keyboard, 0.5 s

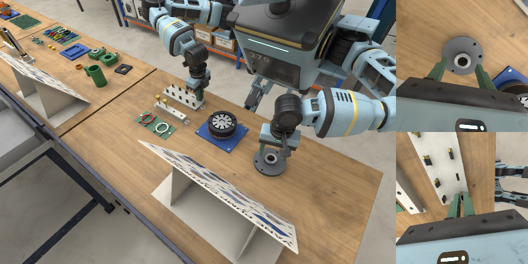R -39 669 750, 0 100 0, 63 0 78, 9. L 211 645 413, 0 100 -1, -94 0 35, 66. Base. Camera 1522, -5 77 63, 100 7 0

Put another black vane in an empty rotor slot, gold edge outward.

R> r19 x9
